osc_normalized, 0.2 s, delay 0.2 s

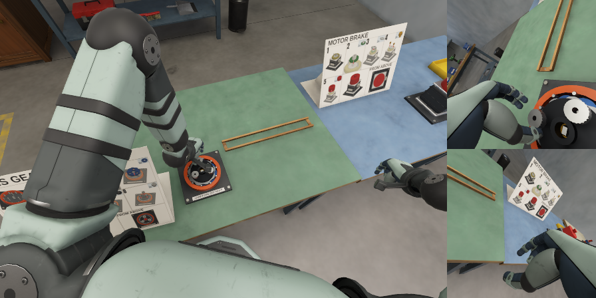R 420 -383 172, 1 0 -100, 98 -18 1, 20, tips 12 16 104, 13 62 105, 5 36 62, -8 34 55. L 431 175 77, -1 0 -100, -100 0 1, 43, tips 12 -10 105, 20 -65 106, 5 -65 105, -8 -33 55. Base. Head 12 60. Camera 119 12 718, 49 10 -87, 21 -98 0

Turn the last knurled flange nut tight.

[0.001, 0.003, 0.001, 0.000, 0.000, 0.000, 0.49, 0.000, 0.000, 0.000, 0.000, 0.000, 0.000, 0.000, 0.000, 0.000, 0.000, 0.000, 0.000, 0.043, -0.043, -0.001, 0.000, 0.000, 0.000, 0.10, 0.001, -0.015, -0.001, 0.000, 0.000, 0.000, 0.000, 0.000, 0.000, 0.000, 0.000, 0.000, 0.000, 0.000, 0.000, 0.000, 0.000]
